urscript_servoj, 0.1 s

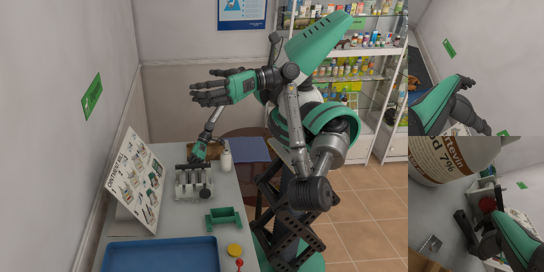R joints 9 79 -49 112 122 -7 -111, 402 -266 17, 58 -3 -81, 20 98 10, 19, tips 14 24 125, 15 71 126, 6 44 74, -10 40 66, -22 39 60. L joints 77 46 -16 127 43 -95 124, 459 195 672, 74 -66 -11, -66 -75 4, 96, tips 15 12 123, 21 -106 124, 4 -106 125, -13 -107 122, -28 -104 102. Torso joints 334. Base. Camera 667 940 986, -22 -81 -53, -96 28 -2
servoj([0.1604, 1.3846, -0.8552, 1.9550, 2.1344, -0.1245, -1.9442]) # right
rq_move(205) # right
set_thumb([0.014, 0.024, 0.125]) # right
set_index([0.015, 0.071, 0.126]) # right
set_middle([0.006, 0.044, 0.074]) # right
set_ring([-0.010, 0.040, 0.066]) # right
set_little([-0.022, 0.039, 0.060]) # right
servoj([1.3361, 0.7942, -0.2819, 2.2155, 0.7490, -1.6566, 2.1629]) # left
rq_move(0) # left
set_thumb([0.015, 0.012, 0.123]) # left
set_index([0.021, -0.106, 0.124]) # left
set_middle([0.004, -0.106, 0.125]) # left
set_ring([-0.013, -0.107, 0.122]) # left
set_little([-0.028, -0.104, 0.102]) # left
set_torso([0.334])
set_base([0.000, 0.000, 0.0000])

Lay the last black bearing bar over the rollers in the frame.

servoj([0.1591, 1.3817, -0.8533, 1.9526, 2.1366, -0.1266, -1.9468]) # right
rq_move(226) # right
set_thumb([0.015, 0.030, 0.125]) # right
set_index([0.015, 0.065, 0.126]) # right
set_little([-0.021, 0.039, 0.060]) # right
servoj([1.3365, 0.7937, -0.2828, 2.2149, 0.7484, -1.6566, 2.1630]) # left
set_base([0.000, 0.000, -0.0001])
